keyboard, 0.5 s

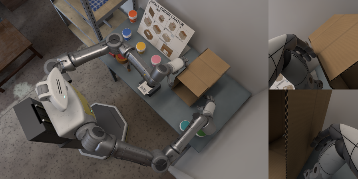R 366 1288 331, -18 86 49, 65 -27 71, 59, tips 12 13 134, 25 89 135, 7 88 135, -11 89 131. L 209 1108 497, 24 95 21, -77 31 -55, 60, tips 12 -13 134, 25 -90 136, 7 -89 135, -11 -89 131. Base. Camera 1374, -7 95 32, 100 7 0

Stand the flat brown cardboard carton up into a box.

R> a8 r30 w6 i4 e3 j2 L> a2 f46 w6 k12 e2 l10 x4 index 0 2 0
